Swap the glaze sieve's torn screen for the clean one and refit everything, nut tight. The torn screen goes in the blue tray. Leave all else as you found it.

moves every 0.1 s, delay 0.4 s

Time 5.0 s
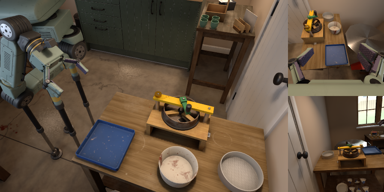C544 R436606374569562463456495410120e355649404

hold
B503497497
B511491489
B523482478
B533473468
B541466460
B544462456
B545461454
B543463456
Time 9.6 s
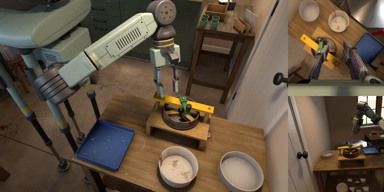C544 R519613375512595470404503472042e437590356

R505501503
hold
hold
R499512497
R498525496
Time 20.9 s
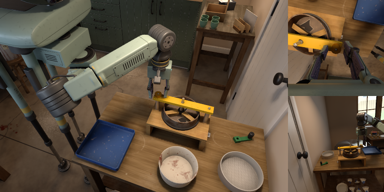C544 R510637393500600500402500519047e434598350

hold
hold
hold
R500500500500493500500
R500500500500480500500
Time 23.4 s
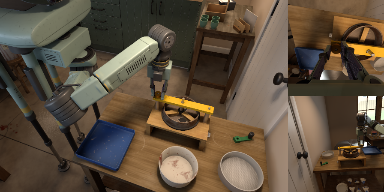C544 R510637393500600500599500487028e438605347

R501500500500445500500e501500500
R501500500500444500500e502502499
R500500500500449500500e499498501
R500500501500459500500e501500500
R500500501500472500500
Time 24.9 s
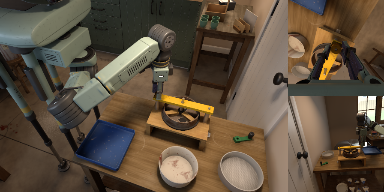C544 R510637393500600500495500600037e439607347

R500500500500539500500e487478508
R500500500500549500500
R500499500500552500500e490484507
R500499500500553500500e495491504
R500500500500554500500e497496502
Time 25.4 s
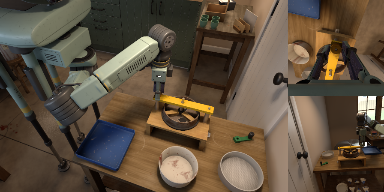C544 R510637393500600500523500597037e438605348

R500500500500554500500e500500500
R500500500500553500500e501503498
R500500500500555500500e501501499
R500500500499554500500e500500500
R500500500499554500500e501503499
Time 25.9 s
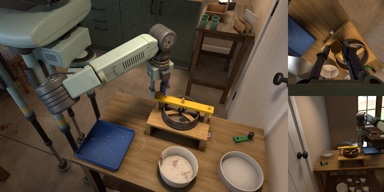C544 R510637393499600500593501536037e433596351

R500500500500553500500e499499501
R500500500500553499500e498497501
R500500500500553500500e500500500
R500500500500554500500e502503499
R500501500500554500500e501501500
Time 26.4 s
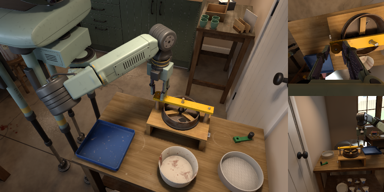C544 R510637393499600500581500442037e434597351

R500500500500554500500e500500500
R500500500500553500500e502502499
R500500500500555500500e499498501
R500500500499555500500e498496502
R500500500499553500500e501500500
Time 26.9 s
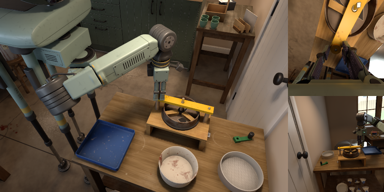C544 R510637393499600500496500400037e433597351

R500500500500554500500e502504498
R500500500500554500500e500501499
R500500500500553500500e499499501
R500500500500552500500e499498501
R500500500500546500500e499499501
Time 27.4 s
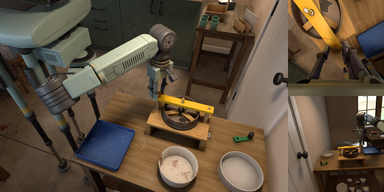C544 R510637393500600500414500449037e433597351

R500500500500534500500
R500500500500519500500
R500499500500507500500
hold
R500500500500500500483
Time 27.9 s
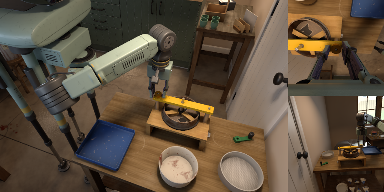C544 R510637393500600500407500536037e433596351

hold
hold
hold
hold
hold
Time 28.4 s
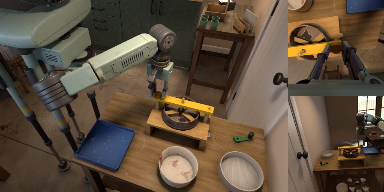C544 R510637393500600500411500547033e432594352

R500500500500498500500
R500500500500487500500
R500500500500473500500
R500500500500460500500e514524489
R500500500500451500500
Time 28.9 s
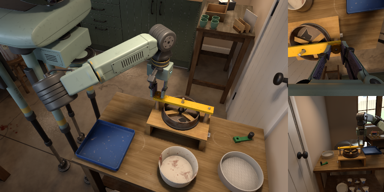C544 R510637393500600500411500546028e432594352

R500500500500448500500e512519493
R500500500500446500500e505508497
R500500500500447500500e501502499
R500500500500446500500e500500500
R500500500500447500500e500500500
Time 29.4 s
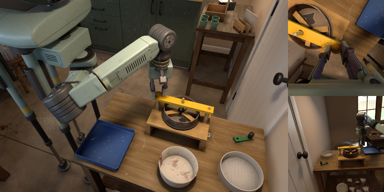C544 R510637393500600500400500493028e437603348

R500500500500447500500e500500500
R500500500500446500500e501500500
R500500500500446500500e501500500
R501500500500446501500e501500500
R501500500500447501500e500500500
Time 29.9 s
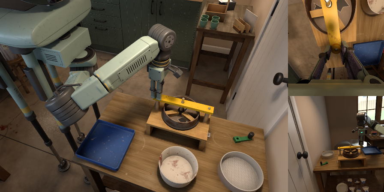C544 R510637393500600500451500413028e438605347

R501500500500447500500e500501500
R501500500501445500500e499500500
R501500500501446500500e498497501
R501500500501446500500e500501499
R501500500500447500500e502503499
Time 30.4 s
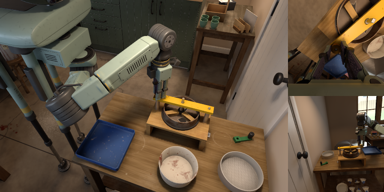C544 R510637393499600499546500411028e438605347

R501500500500446500500e499499500
R501500500500445500500e501501500
R501500500500446500500e502503499
R501500500500446501500e500498501
R501500500500447501500e498494502
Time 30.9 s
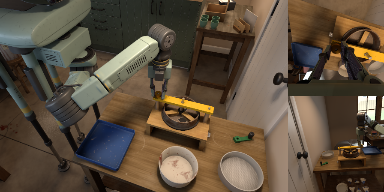C544 R510637393500600499599500489028e438606347

R501500500500445500500e501500500
R500500500500447500500e501500500
R500500500500456500500e504503500
R500500500500466500500
R500500500500480500500
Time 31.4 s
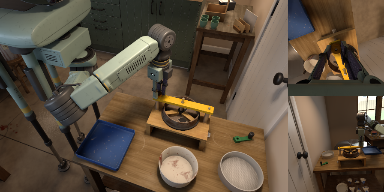C544 R510637393500600500563500578028e438605347

hold
hold
hold
R500500500500500500510
R500500500500500500509
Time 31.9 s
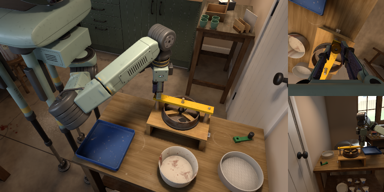C544 R510637393500600500496500600028e440608346

hold
hold
R500500500500507500500
R500500500500520500500e493487504
R500500500500534500500
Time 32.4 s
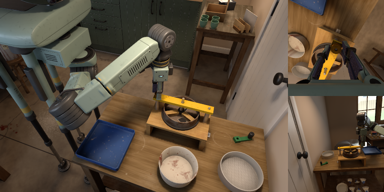C544 R510637393500600500495500600037e440609346

R500500500500545500500
R500500500500552500500
R500500500500553500500e491484507
R500500500500553500500e495492504
R500500500500554500500e497496502
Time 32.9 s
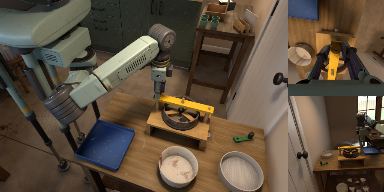C544 R510637393500600500523500597037e437604348

R500500500500554500500e499499500
R500500500500553500500e501503498
R500500500500554500500e501503498
R500500500500554500500e500501500
R500500500500554500500e501501500
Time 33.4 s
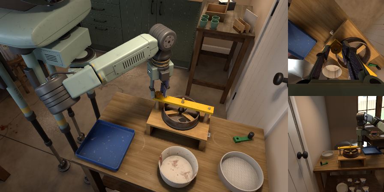C544 R510637393500600500596501527037e433596351

R500500500500554500500e499498501
R500500500499554500500e499497501
R500500500499554500500e500499500
R500500500500553500500e501503499
R500500500500553500500e501503499
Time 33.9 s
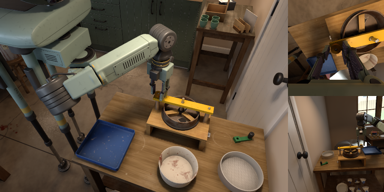C544 R510637393499600500581501442037e433597351

R500500500500554500500e500501500
R500499500500553500500e500501499
R500500500500554500500e499499500
R501500500499553500500e498496502
R500500500499553500500e499498501
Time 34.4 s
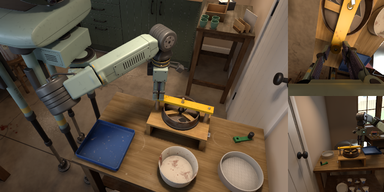C544 R510637393499600500495500400037e433597351

R500500500500554500500e501503498
R500500500500553500500e501503498
R500500500500554500500e499498501
R500500500500549500500e499498501
R500500500500541500500e499499501
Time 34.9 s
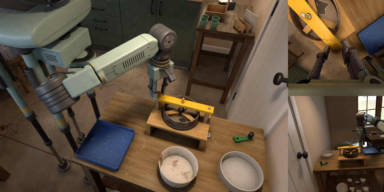C544 R510637393499600500414500450037e433596351

R500500500500528500500
R500500500500512500500
hold
hold
R500500500500500500483
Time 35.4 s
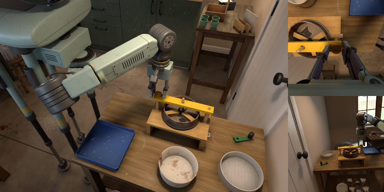C544 R510637393500600501409500541037e433596351

hold
hold
hold
hold
hold
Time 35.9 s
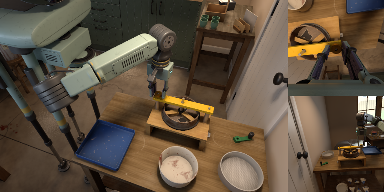C544 R510637393500600500412500547034e432595352

hold
hold
R500500500500492500500
R500500500500480500500
R500500500500467500500e512520491
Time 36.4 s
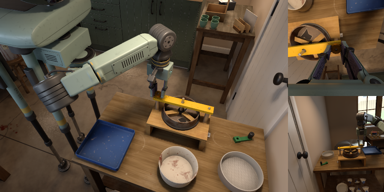C544 R510637393500600500412500547028e432595352

R500500500500455500500
R500500500500448500490e514521492
R500500500500446500500e509513495
R500500500500447500500e503504499
R500500500500446500500e501499501
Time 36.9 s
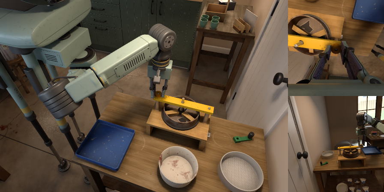C544 R510637393500600500402500521028e434599350

R500500500500447500500e499499500
R500500500500447500500e499497501
R500500500500446500500e500500500
R500500500500445500500e501501500
R501500500500446500500e500500500
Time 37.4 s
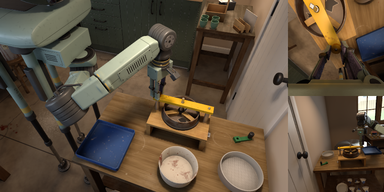C544 R510636393500600500435500424028e438605347

R501500500500446500500e501500500
R501500500500447500500e501501500
R501500500500446500500e500500500
R501500500500447500500e498496501
R501500500500446500500e501500500
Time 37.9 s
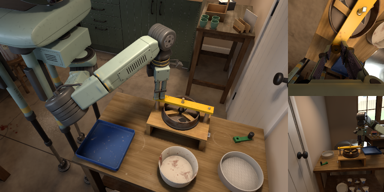C544 R510636393500600500519500402028e438605347

R501500500500446500500e502502500
R501500500500446500500e500498501
R501500500500445500500e502501500
R501500500500445500500e502501500
R501500500500445501500e500498501
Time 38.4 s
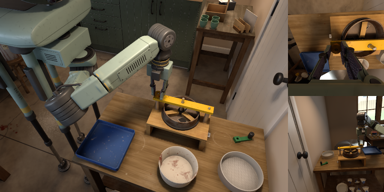C544 R510636393500600500595500470028e438605347

R501500500500447500500e502501500
R501500500500447500500e502501500
R501500500500446500500e500497501
R501500500500451500500e501501500
R500500500500459500500e505506499
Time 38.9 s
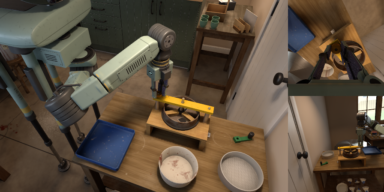C544 R510636393500600500582500557028e438605347

R500500500500473500500e504503500
R500500500500488500500
R500500500500497500500
hold
hold
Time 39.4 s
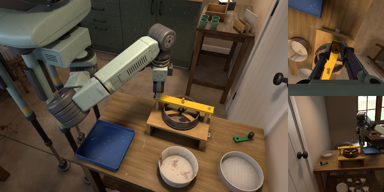C544 R510636393500600500501500600028e439607347

R500500500500500500510
R500500500500500500509
hold
hold
R500500500500507500500
R500500500500520500500
